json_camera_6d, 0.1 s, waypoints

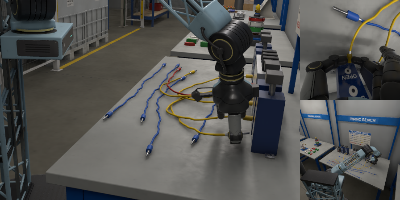R 229 92 1030, 16 82 56, 10 -57 81, 7, tips 0 -18 157, 30 95 176, 0 13 160, -30 95 176. Base. Camera 1293, 4 -94 -33
{"arm": {"position": [0.229, 0.092, 1.030], "rotation": [-0.983, 0.070, 0.171, 0.100, -0.573, 0.814], "gripper": 0.007, "thumb": [0.000, -0.018, 0.157], "index": [0.030, 0.095, 0.176], "middle": [0.000, 0.013, 0.160], "ring": [-0.030, 0.095, 0.176]}, "base": [0.000, 0.000, 0.000]}

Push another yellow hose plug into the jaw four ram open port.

{"arm": {"position": [0.237, 0.093, 1.029], "rotation": [-0.984, 0.067, 0.167, 0.099, -0.570, 0.815], "gripper": 0.000, "thumb": [0.000, -0.015, 0.155], "index": [0.030, 0.094, 0.176], "middle": [0.000, 0.007, 0.157], "ring": [-0.030, 0.094, 0.176]}, "base": [0.000, 0.000, 0.000]}
